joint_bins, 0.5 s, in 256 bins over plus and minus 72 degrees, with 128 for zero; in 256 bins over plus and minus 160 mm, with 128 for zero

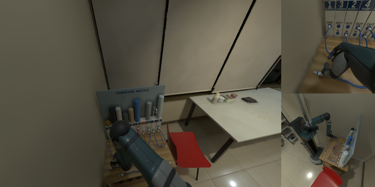R joints -37 67 120 -51 61, 424 323 859, -4 63 -77, 98 -14 -16, 8, tips 18 30 106, 18 64 108, 7 43 74. Torso joints 802. Camera 28 156 1775, 83 -16 -54, -19 -98 0

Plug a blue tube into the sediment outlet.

125 139 127 113 105 21 128 128 128 128 128 128 128 128 128 128
